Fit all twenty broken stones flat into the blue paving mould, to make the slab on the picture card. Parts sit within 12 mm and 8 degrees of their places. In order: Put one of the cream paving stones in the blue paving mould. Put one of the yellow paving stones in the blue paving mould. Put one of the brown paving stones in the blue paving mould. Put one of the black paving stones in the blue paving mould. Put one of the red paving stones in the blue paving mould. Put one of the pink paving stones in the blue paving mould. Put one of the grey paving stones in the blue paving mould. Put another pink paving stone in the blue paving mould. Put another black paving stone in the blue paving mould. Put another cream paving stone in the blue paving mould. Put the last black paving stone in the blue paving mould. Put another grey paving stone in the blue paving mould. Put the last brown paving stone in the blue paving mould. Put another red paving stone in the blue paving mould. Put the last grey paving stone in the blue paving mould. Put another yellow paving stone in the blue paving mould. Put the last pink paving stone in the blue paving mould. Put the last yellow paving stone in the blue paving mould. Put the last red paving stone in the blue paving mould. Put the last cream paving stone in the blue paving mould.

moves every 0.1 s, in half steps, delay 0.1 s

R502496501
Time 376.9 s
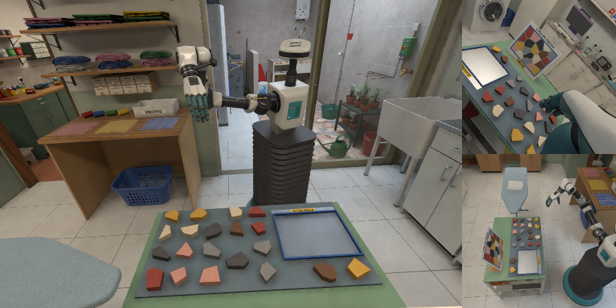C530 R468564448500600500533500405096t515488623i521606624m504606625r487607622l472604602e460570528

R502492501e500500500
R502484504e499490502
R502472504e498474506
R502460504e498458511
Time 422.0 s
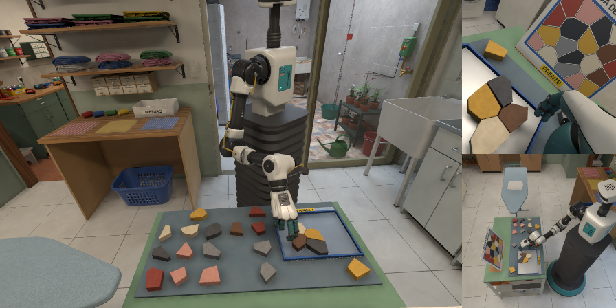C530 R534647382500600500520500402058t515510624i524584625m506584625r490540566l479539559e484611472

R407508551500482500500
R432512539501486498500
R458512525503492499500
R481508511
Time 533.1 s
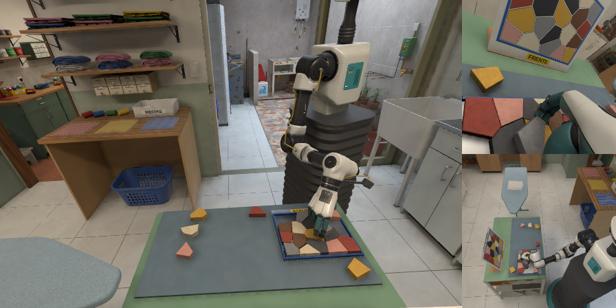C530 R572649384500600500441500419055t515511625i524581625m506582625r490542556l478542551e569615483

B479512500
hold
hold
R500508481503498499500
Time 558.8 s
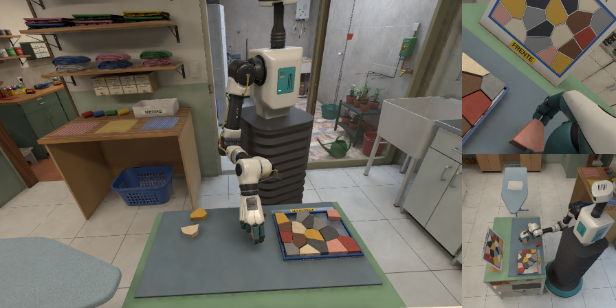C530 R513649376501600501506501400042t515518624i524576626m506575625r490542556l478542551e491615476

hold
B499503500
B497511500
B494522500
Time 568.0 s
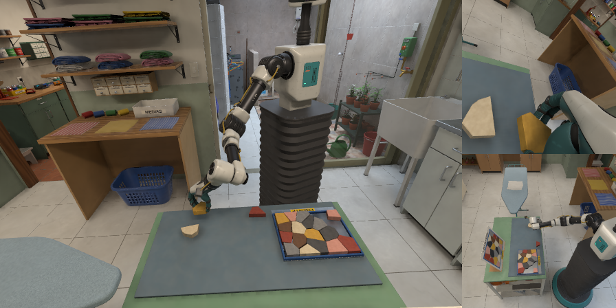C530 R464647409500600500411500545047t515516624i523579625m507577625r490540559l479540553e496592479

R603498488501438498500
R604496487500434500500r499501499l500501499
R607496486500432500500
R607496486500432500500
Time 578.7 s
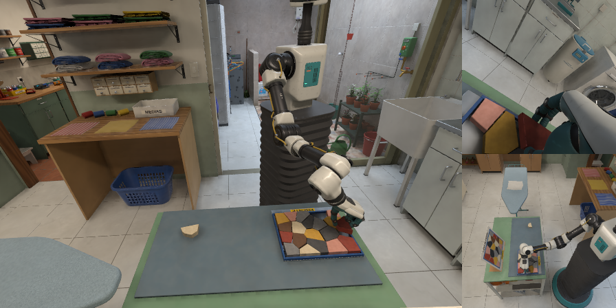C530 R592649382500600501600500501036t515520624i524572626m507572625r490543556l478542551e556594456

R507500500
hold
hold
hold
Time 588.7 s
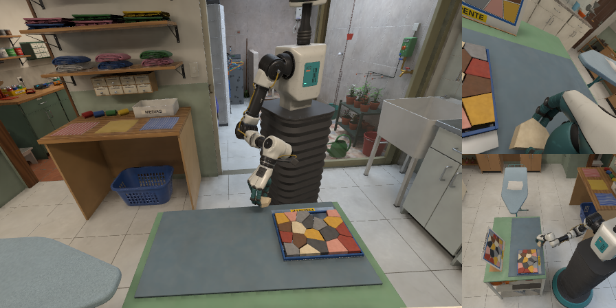C530 R526647417499600499433499426036t514521624i524573625m506572625r490542556l478542551e519614512

R524506506501504498500
hold
R502498501
hold
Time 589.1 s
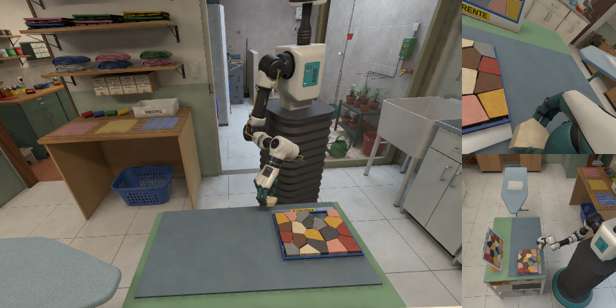C530 R529648418500600500431500427036t515521624i524573625m506571625r490543556l478542551e524615512

hold
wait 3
R501498498
hold
hold
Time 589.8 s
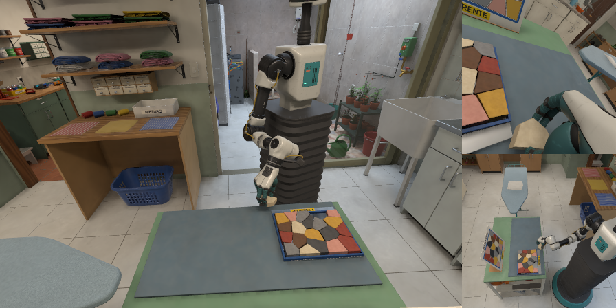C530 R529648418500600500431500427036t515521624i524573625m506571625r490543556l478542551e524615512

hold
B500500505
B501500517
B501500533
R503498499 B501500548
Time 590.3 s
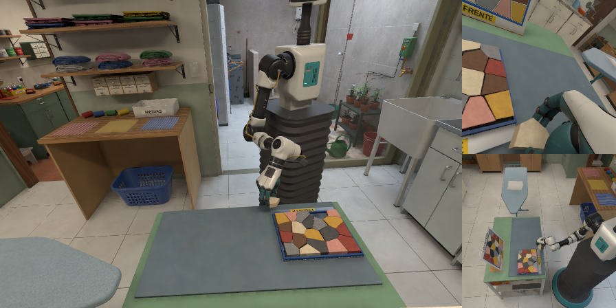C530 R534648415500600500435500424036t515521624i524573625m506571625r490543556l478542551e525615509

B502500560
B502500566
B502500570
B502500568
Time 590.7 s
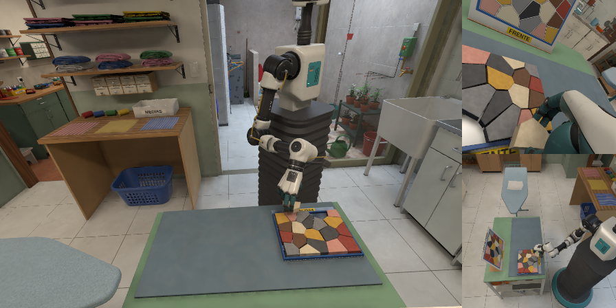C530 R558649406500600500451500413036t515521624i524573625m506571625r490543556l478542551e531615497

B502500560
B502500549
B501500534
B500500518
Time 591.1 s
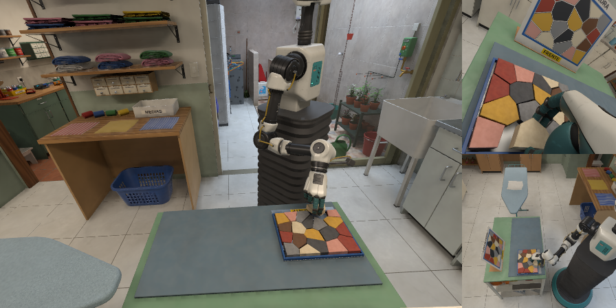C530 R577649403500600500464500407036t515521624i524573625m506571625r490543556l478542551e537615489

hold
hold
hold
hold
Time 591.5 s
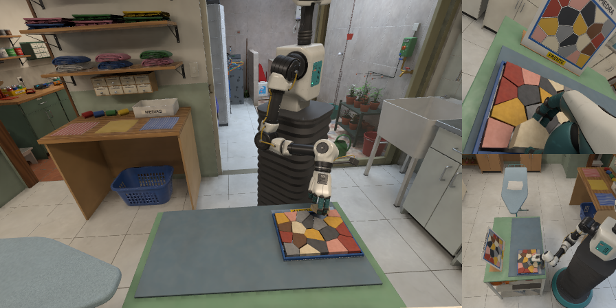C530 R578649403500600500465500406036t515521624i524573625m506571625r490543556l478542551e537615488

hold
R497500501
R492504502
R494508501
R499508502
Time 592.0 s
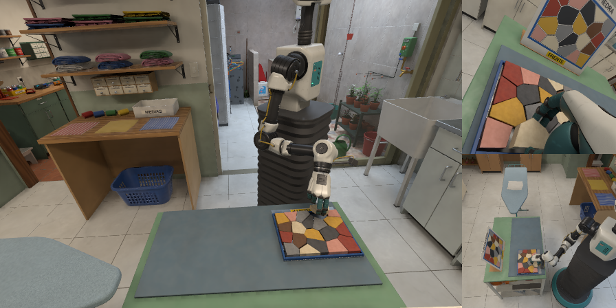C530 R577650403500600500465500406036t515521624i524573625m506571625r490543556l478542551e536615488

R502510501
R502512501
R503512499
R503510499497500501500
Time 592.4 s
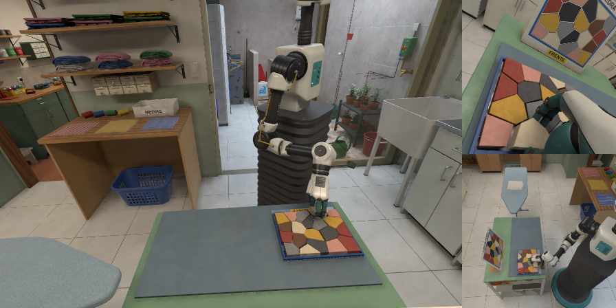C530 R577652403500600500465500406036t515521624i524573625m506571625r490543556l478542551e536615489

R504506505487502506500
R505504510475500510500
R507502512473500511500
R505504510477500509500t501509499i499494499m500497499
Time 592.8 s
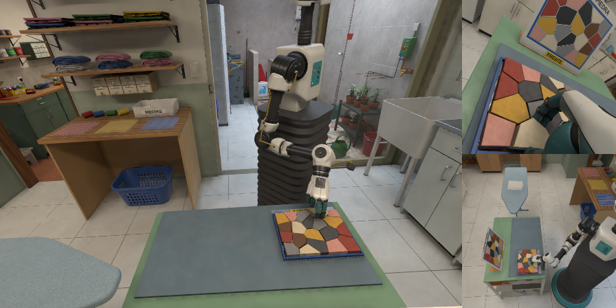C530 R577654403496599489465488407036t515521624i524573625m506571625r490543556l478542551e540616497

R504504505t500503500i500498500m500499500
R502504501t500499500i500501500m500501500
Rt500497500i500503500m500503500
Rt500495500i500505500m500505500
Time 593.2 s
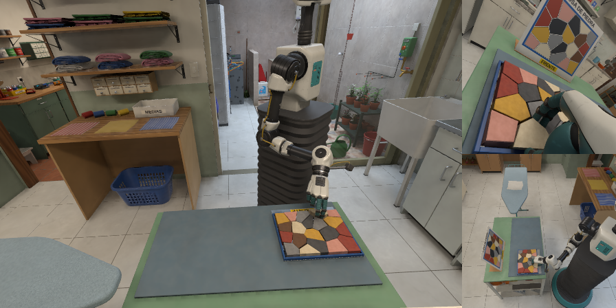C530 R578655404493598481465480408039t515519625i524573625m507572625r490543556l478542551e541616499

Ri500507500m500507500r500499504l500498503
Ri500504500m500507500l500499503
Ri500501500m500506500r500498507l500499504
Rm500501500r500499503l500499502
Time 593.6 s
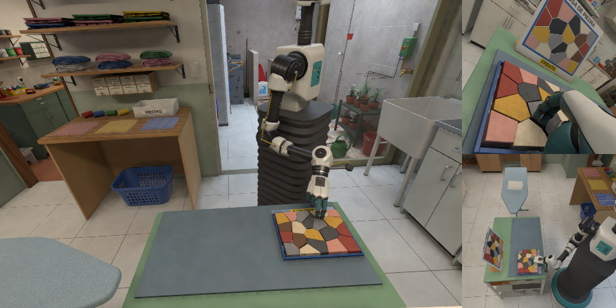C530 R578655404493598481465480408050t515515625i524580625m507579625r490542559l478541553e541616499

Rl501498504
R500488500503500499500r500500502
R500470500508500498500l501499503
R498458499512502496500t500488500i500512500m500511500
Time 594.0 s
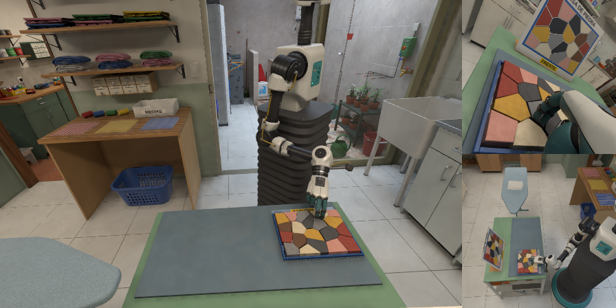C530 R577654404493598483465482408050t515514625i524579626m506580625r490541563l479539557e540616498

R494460498513504494500t500485500i500515500m500515500r500500502l500500502
R485460497513508494500r500500502
R474448500512514496500
R466434501512518496500
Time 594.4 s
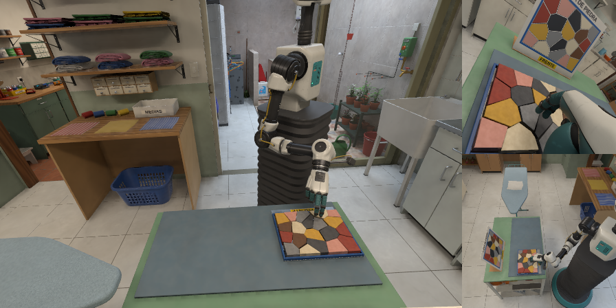C530 R575646404497600492461492408078t514501625i524593626m507594625r490541565l478539560e535615491

R460422500512522493500
R460422500510522495500
R464430500506520499500
R475446502502516501500
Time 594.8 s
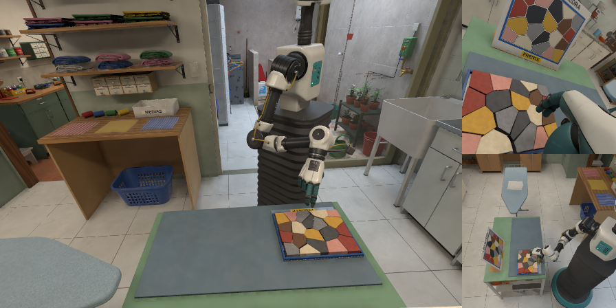C530 R567631404500600500448500415080t515499625i524594626m507594625r490541566l478539560e523608477

R484464502
R493480503502504501500
hold
R503496499500502500500
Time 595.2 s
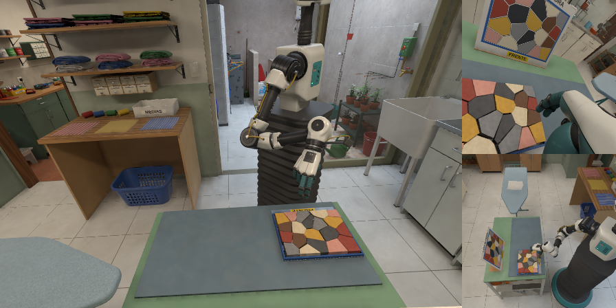C530 R563625404500600500442500418080t515499625i524594626m507594625r490541566l478539560e519604473

hold
hold
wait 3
R504498501
hold
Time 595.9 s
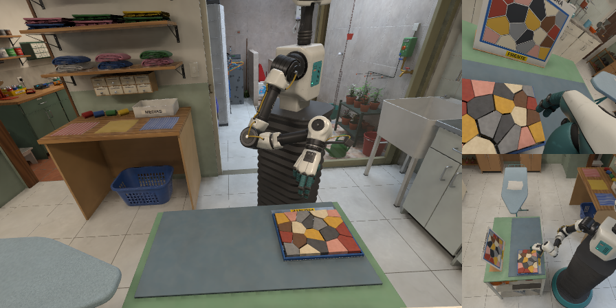C530 R563625404500600500442500419080t515499625i524594626m507594625r490541566l478539560e519605473

hold
hold
hold
hold
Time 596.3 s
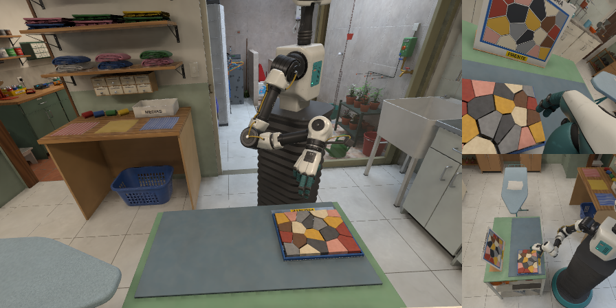C530 R563625404500600500442500419080t515499625i524594626m507594625r490541566l478539560e520605473

hold
hold
hold
hold
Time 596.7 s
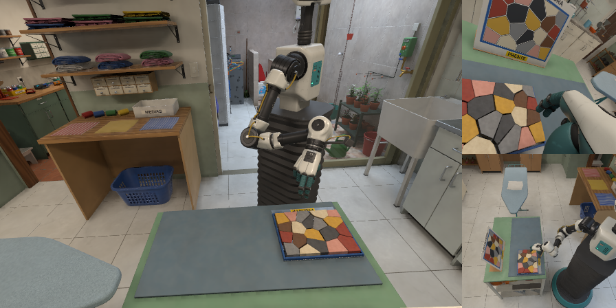C530 R563625404500600500442500419080t515499625i524594626m507594625r490541566l478539560e519605473

hold
hold
hold
hold
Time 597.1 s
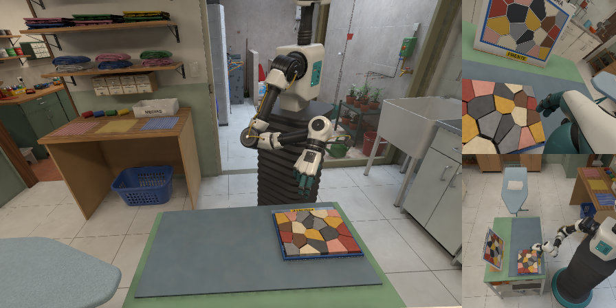C530 R563625404500600500442500419080t515499625i524594626m507594625r490541566l478539560e519605473

done
